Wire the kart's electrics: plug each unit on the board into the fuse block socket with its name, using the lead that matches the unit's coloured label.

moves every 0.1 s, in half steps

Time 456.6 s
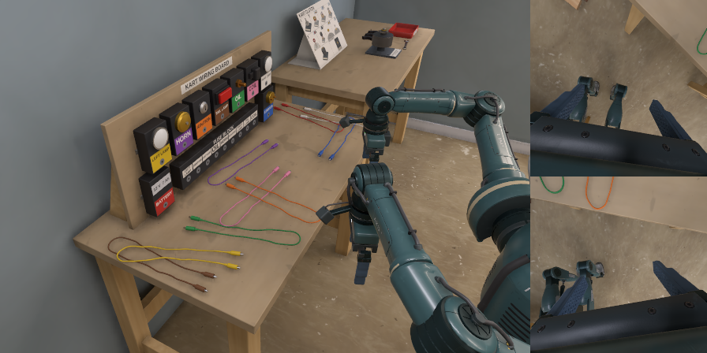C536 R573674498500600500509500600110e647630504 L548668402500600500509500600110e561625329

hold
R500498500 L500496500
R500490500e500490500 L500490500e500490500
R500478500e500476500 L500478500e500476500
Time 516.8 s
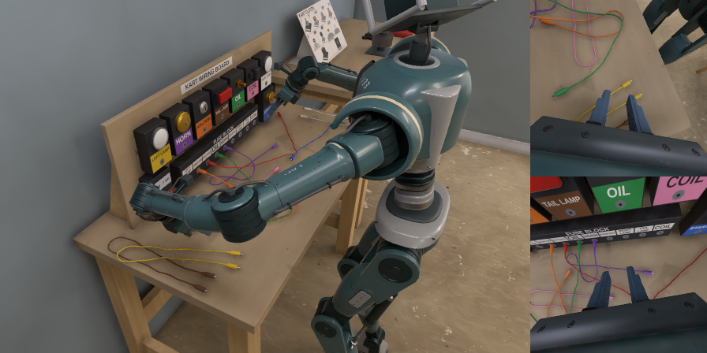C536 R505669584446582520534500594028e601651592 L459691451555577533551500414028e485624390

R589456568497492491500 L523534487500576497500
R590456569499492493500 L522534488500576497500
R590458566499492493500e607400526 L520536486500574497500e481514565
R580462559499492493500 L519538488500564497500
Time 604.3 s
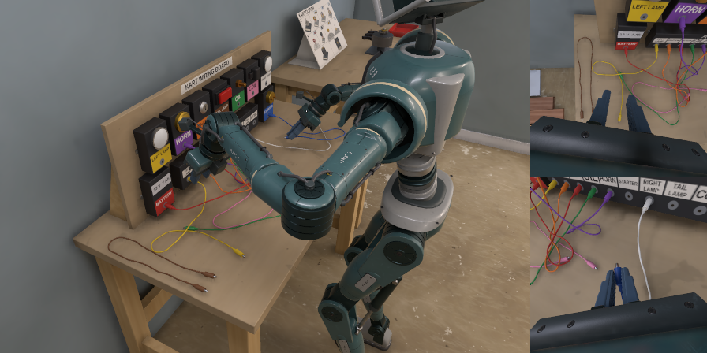C536 R516698582434574493490500599011e626658600 L455654460463586535569500573028e515610377

R377500486499564501500
R384510485499562499500
R394520487499556499500
R408530496500544500500
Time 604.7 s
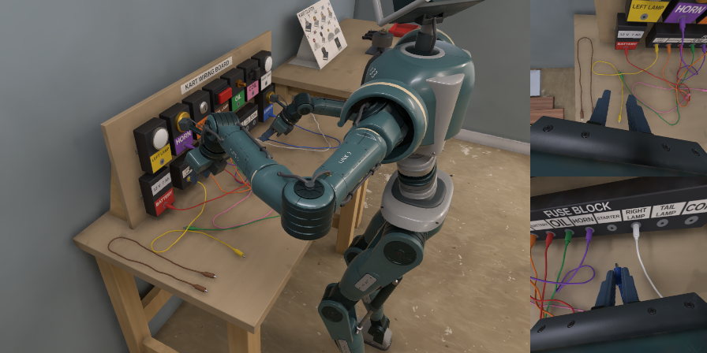C536 R492699580437574521532500595011e599673581 L455654460463586535569500573028e515610377

R419536505500532500500
R436532514500518500500
R451526516500508500500
R470518515
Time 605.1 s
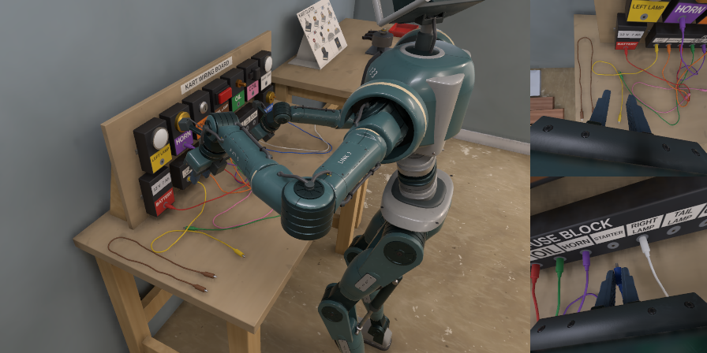C536 R478705583441574532548500588011e584673572 L455654460463586535569500573028e515610377

R481508509
R491502505
hold
R500502500
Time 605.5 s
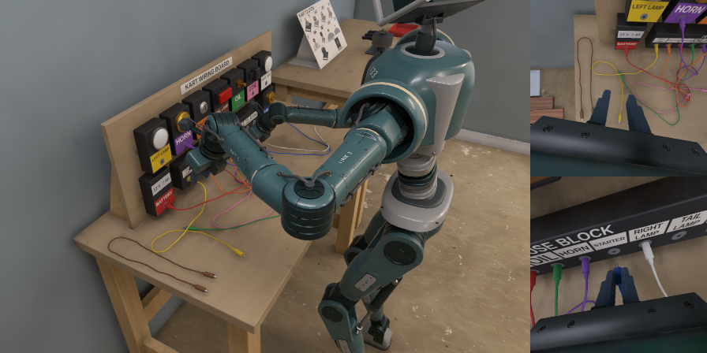C536 R475706584441574532547500588011e582672572 L455654460463586535569500573028e515610377

hold
hold
R497500500
R491500503499502499500
R486500505
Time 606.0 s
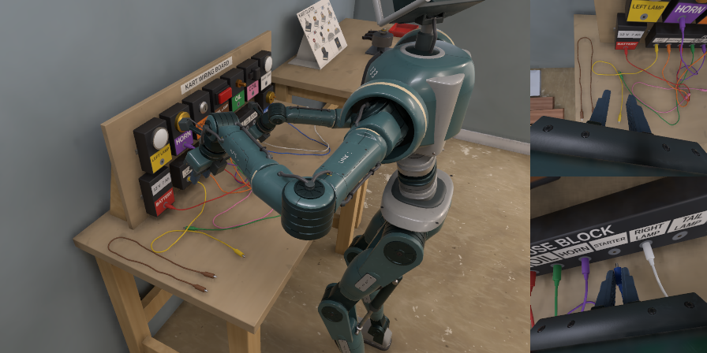C536 R474706585441574532548500588011e581671572 L455654460463586535569500573028e515610377

R484500507500502497500
R483502508
R483500508
R483500508
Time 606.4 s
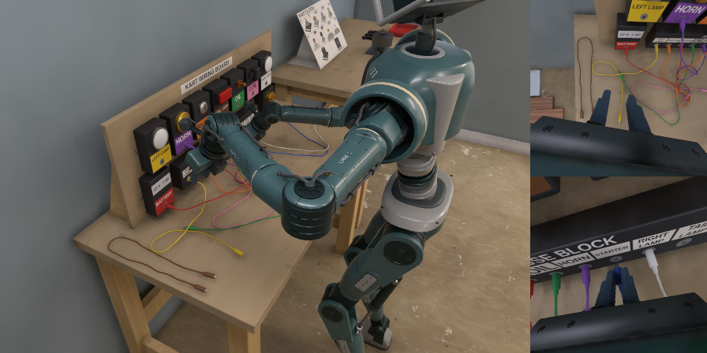C536 R471706586443575532549500587011e577669571 L455654460463586535569500573028e515610377

R483498508
R483500508
R483500508
R481500509
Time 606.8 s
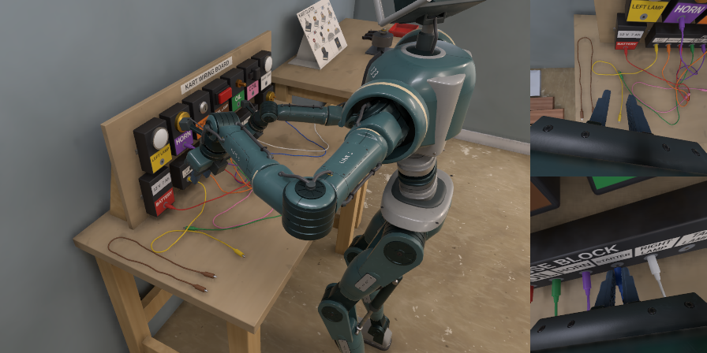C536 R469706587443576532549499587012e574668571 L456654460463586535569500573028e515610377

R480500511500500503500
hold
hold
R479500509
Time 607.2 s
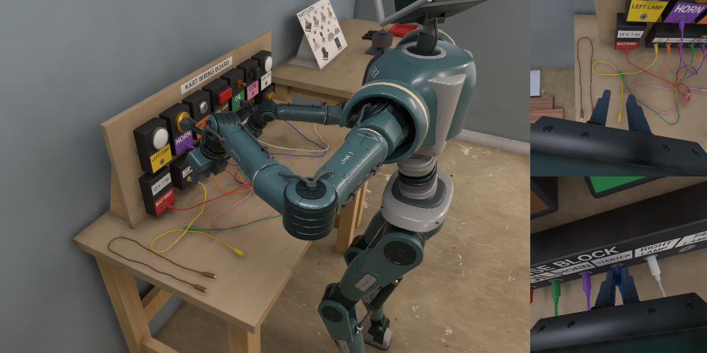C536 R469706588444577532549500587012e574667571 L456654460463586535569500573028e515610377

R477500511
hold
R476498512
hold
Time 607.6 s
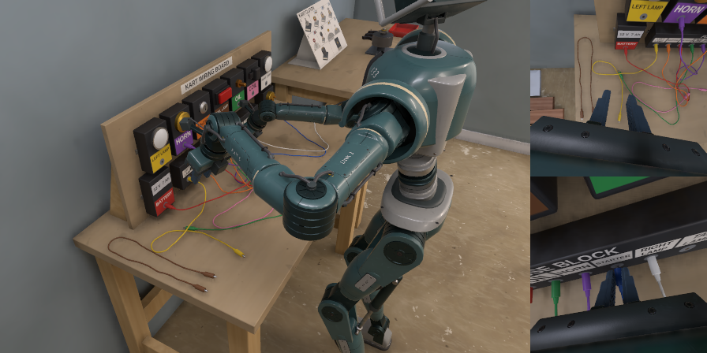C536 R469706588445577532549500587012e573667571 L456654460463586535569500573028e515610377

hold
R473498512
hold
R473498512
R471498513
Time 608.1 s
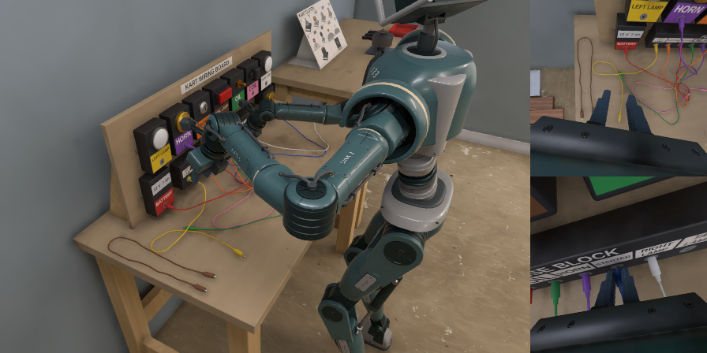C536 R468707588445578532550499587012e573667571 L456654460463586535569500573028e515610377

hold
hold
hold
R473498512499496501500
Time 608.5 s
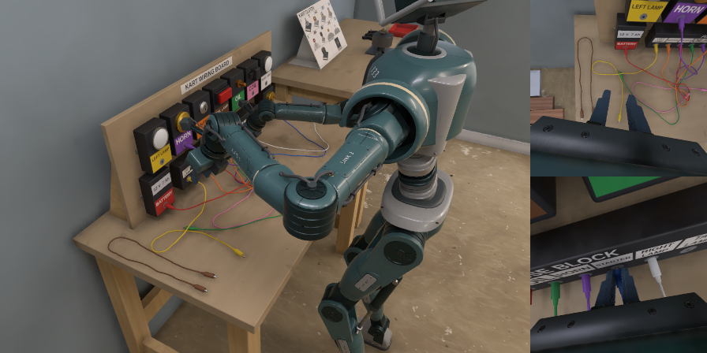C536 R468707588446578531549499587012e572667571 L456654460463586535569500573028e515610377

R468498513495494494500
R468500513495494491500
R468498513495494491500
hold
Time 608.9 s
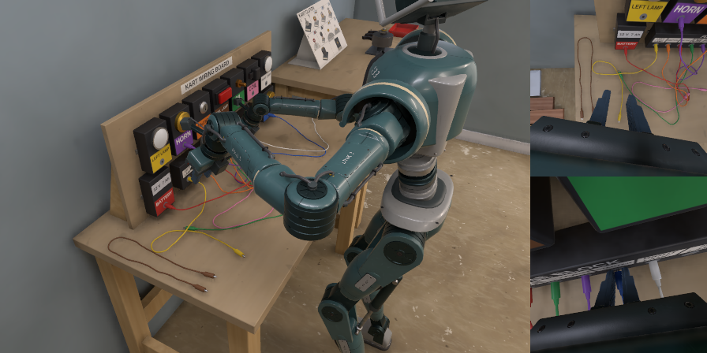C536 R468706589454585525547500588012e567662572 L456653460463586535569500573028e515610377

R470500512
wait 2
R473500509503498506500
R477500508501498504500
R487500504500498503500
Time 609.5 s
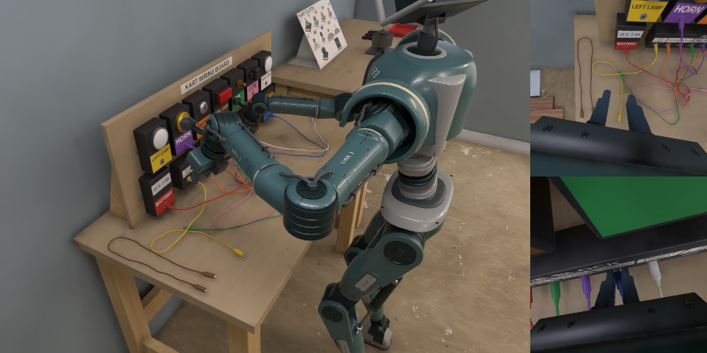C536 R468706589455586524547499588012e567662572 L456654460463586535569500573028e515610377

R494502500499498501500
R503502494499498499500
R510502490
R523502484497500497500
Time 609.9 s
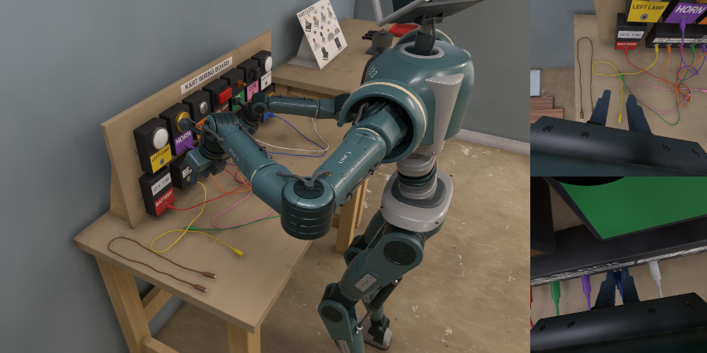C536 R468706588455586524546500589012e567663572 L455654460464586535569500573028e515610377

R533502477496500496500
R530502480e521512508
R519502491
R510502496
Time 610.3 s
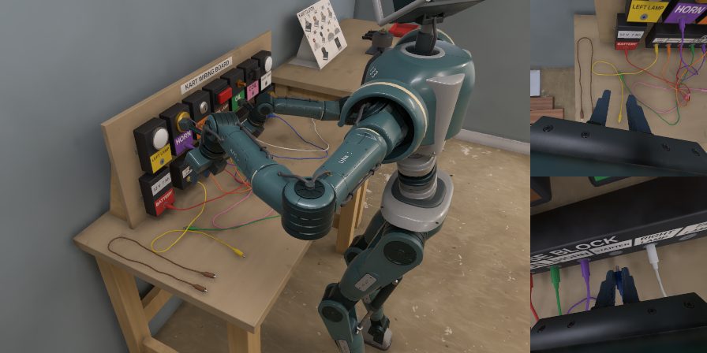C536 R473707585456587523546500589012e572665573 L455654460463586535569500573028e515610377

R504500496
hold
hold
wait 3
R500502500
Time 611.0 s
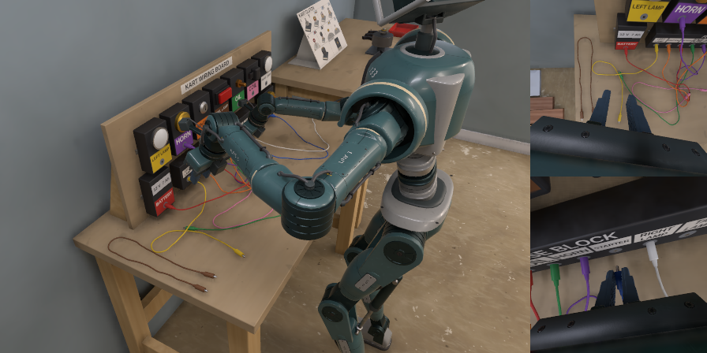C536 R474707584456587522546500589012e572665573 L455654460463586535569500573028e515610377

hold
hold
hold
R494500503
R491500505
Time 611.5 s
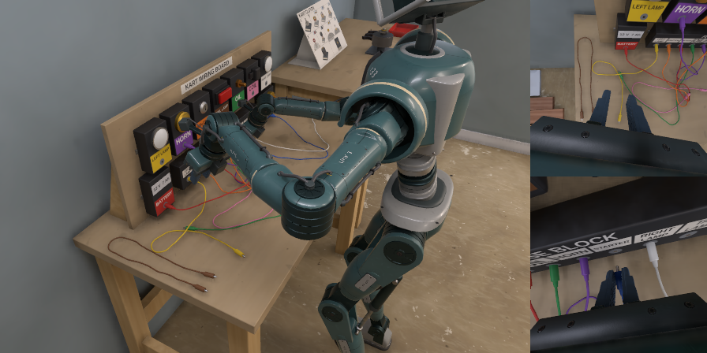C536 R473707585457587522546500589012e572665573 L455654460463586535569500573028e515610377

R487498510
R484498512501500501500
R484498509
R490500504
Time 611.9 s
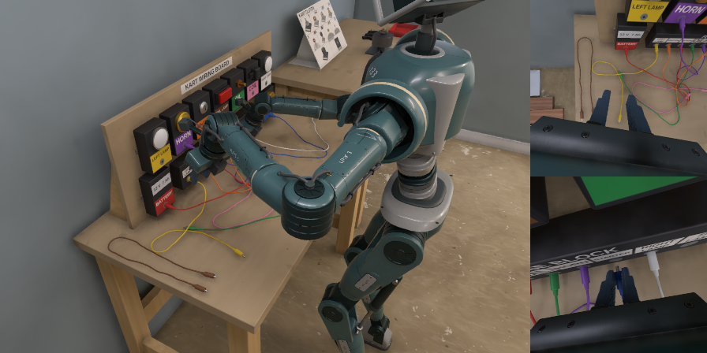C536 R470707587456587523546500589012e569663573 L455654460463586535569500573028e515610377

hold
hold
hold
R497500503
R496498504
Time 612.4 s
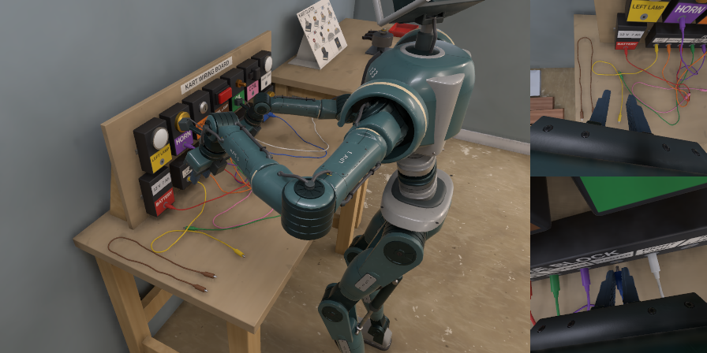C536 R470707587456587523546500589012e569663573 L455654460463586535569500573028e515610377

R490498507
R486498508500498500500
R484500507
R486500505
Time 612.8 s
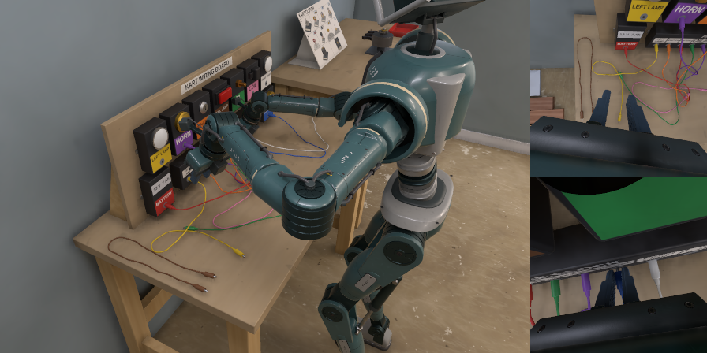C536 R468706588457587523546500589012e567661572 L455654460463586535569500573028e515610377

hold
hold
hold
R496500501501500501500
R500500503500500500510
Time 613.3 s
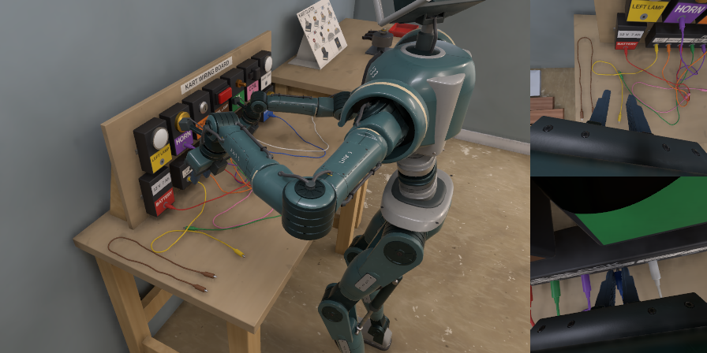C536 R468706588457587523546499589012e566661572 L455654460463586535569500573028e515610377

R501500501500500500508
hold
hold
hold
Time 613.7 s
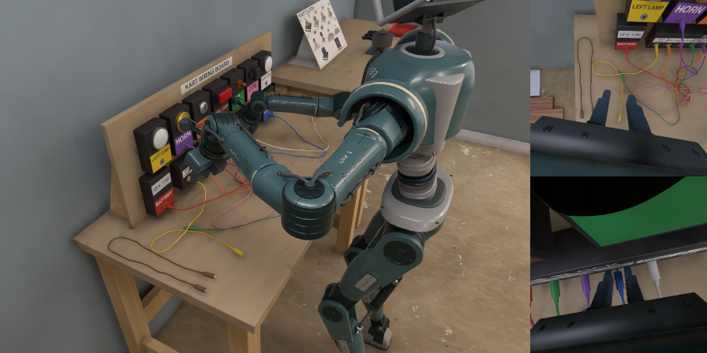C536 R468706589457587523546500589020e566661573 L455654460463586535569500573028e515610377

R501500499503500506500
R501500499507500513500
R504500499511500520500
R506500497512502524500
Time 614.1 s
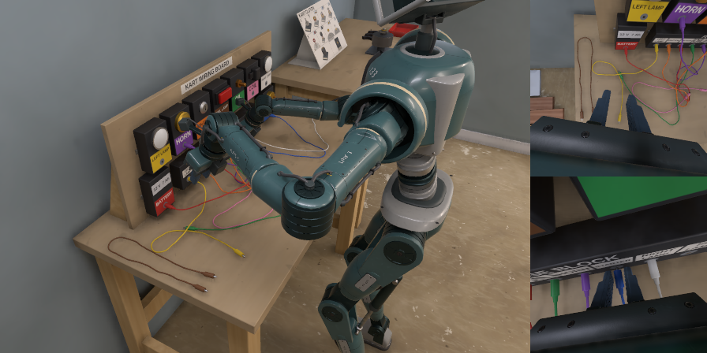C536 R469706588448581527546499589020e570664573 L455654460463586535569500573028e515610377

R506500497509502521500
R504500499508500517500
R503498500
R501500499
